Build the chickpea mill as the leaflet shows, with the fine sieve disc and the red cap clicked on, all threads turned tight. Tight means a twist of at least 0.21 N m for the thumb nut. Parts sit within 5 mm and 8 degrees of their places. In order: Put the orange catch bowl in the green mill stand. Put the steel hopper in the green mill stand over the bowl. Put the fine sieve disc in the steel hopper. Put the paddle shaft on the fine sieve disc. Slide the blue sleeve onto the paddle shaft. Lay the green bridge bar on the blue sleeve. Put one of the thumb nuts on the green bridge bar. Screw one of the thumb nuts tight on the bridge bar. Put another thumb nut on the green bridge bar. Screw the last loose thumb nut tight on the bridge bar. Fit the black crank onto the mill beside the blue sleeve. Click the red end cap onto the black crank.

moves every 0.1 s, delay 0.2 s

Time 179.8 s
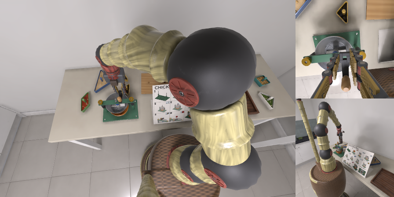C562 R457657346500600501600500505025e519534280

R492503491
hold
R501499499500500500500
hold
hold
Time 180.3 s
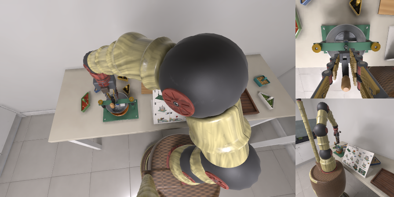C562 R449657338499600500599501513025e517534278

hold
hold
hold
R502499499
hold
R502498499
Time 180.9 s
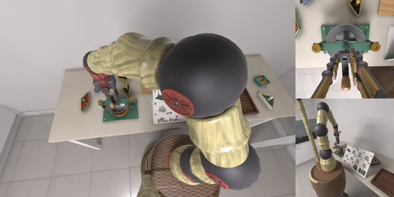C562 R449657338500600501599500513025e517534278

hold
R501499500
R501504504
R502509507501501500500
R503511506
R502509504
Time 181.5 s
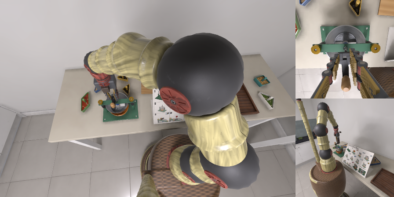C562 R449659339500600501599500513025e516534279

R502506501500500500500
R501504499
R501504498
R501504499
R501504499
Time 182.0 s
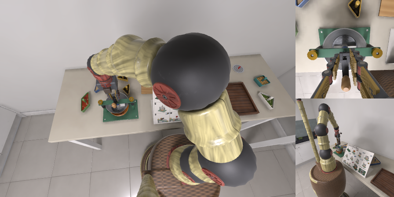C562 R449664341500600501599500512025e514536282

R501504499
R501505499
R502505499
R502504499
R501503499
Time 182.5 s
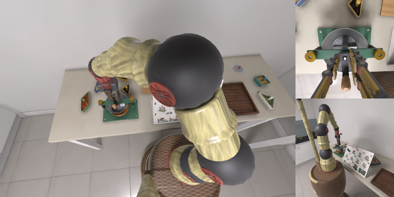C562 R449667341500600501599500512025e513537283

R501501499
hold
hold
R501499499500500500512
hold
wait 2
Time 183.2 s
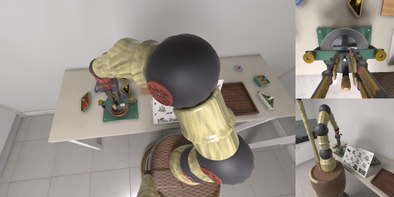C562 R449669341500600501599500512025e512538284

hold
hold
R501494499
R501486499
R501474499
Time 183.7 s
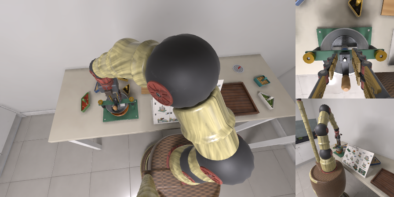C562 R449669341500600501599500512037e512538283

R501461499
R506459503500504500500
R516466510500511500500
R526483519500518500500
R534500526500524500500
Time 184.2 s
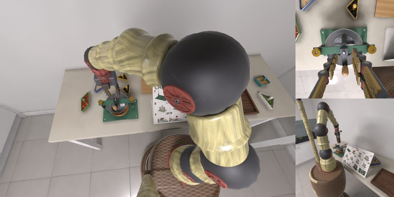C562 R451653342500600501600500507037e517534279

R539513528500528499500
R540517528500529499500
R540518527500529500500
R540519527500529500500
R540520527501528499500
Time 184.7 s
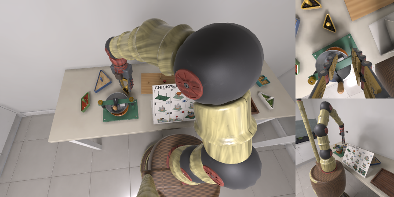C562 R467655355500600500594500466037e522534283

R539520528501528499500
R538520528501528500500
R539520527501528500500
R539520527501528499500
R539520527501528499500
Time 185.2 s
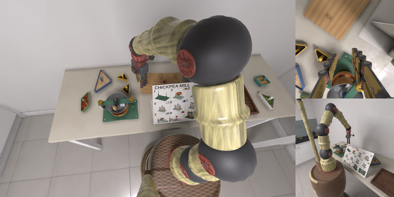C562 R489668372499600500560500420037e526537293

R538521528501528499500
R538521527500527499500
R537521527501527500500
R536521526501527500500
R536521525501526499500
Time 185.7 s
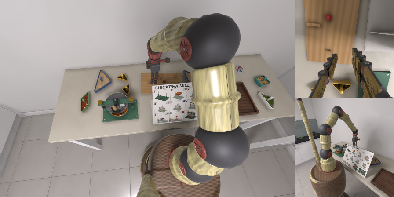C562 R510680387500600499512499401037e530544306

R535522525501525499500
R532524523501523500500
R529525520501520500500
R522522515501516499500
R513517509501510499500
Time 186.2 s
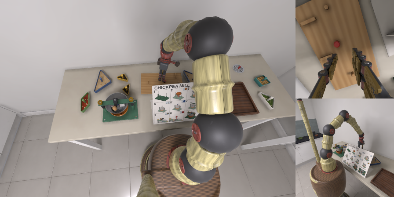C562 R527692400499600500466499406037e536553320

R506510503
R503503500501501500500
hold
hold
R500499499
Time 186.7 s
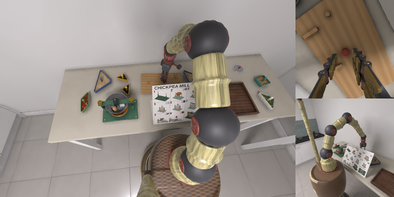C562 R532699404500600500454500411037e539559326

hold
hold
hold
R500499499
hold
hold
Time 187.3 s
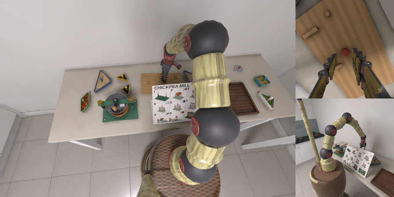C562 R532700404500600500455500411037e539559326

hold
R503503499
R503509498
R503513498
R502513499
R501510499
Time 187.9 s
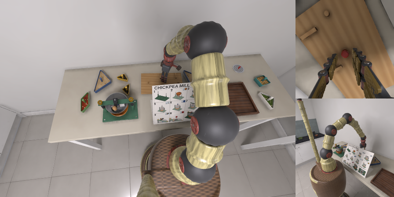C562 R532703403500600500455500411037e539561327

R501507499
R501503499
hold
hold
hold
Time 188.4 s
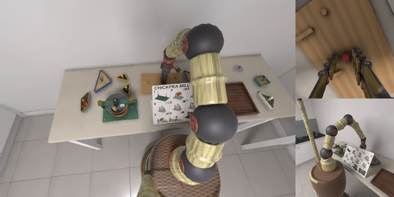C562 R533708403500600500455500411037e539564330

hold
hold
R501498499
hold
hold
R501498499500500500463
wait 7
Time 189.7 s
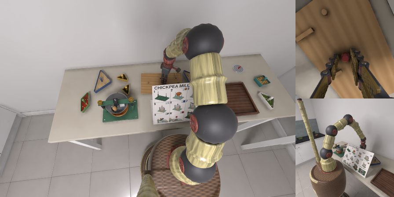C562 R533707403500600500455500411026e539564330

hold
hold
hold
hold
R501494499
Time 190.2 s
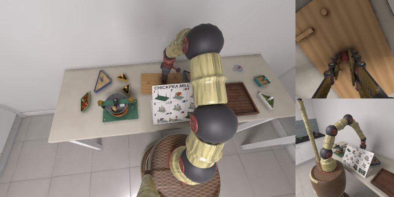C562 R533707403500600500455500411020e539564330

R501486499
R500475498
R496464495
R487460489500501500500
R476465481499503500500
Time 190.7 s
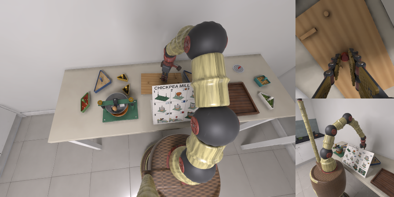C562 R532701403500600501455500411020e539560327

R468472475499504500500
R464475474500504500500
R462477472500503501500
R462478471499503501500
R463479471499504501500
